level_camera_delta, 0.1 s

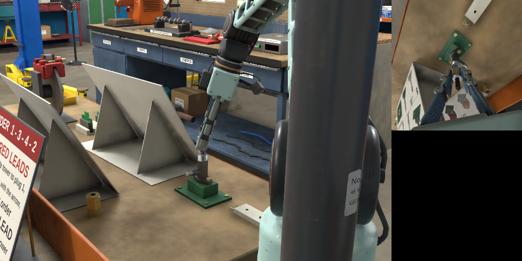R 17 386 1088, -30 95 2, -5 1 -100, 22. Base. Camera 535, 0 32 95, 100 0 0

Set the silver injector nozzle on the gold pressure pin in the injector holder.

R500503500500500500478 B500500500
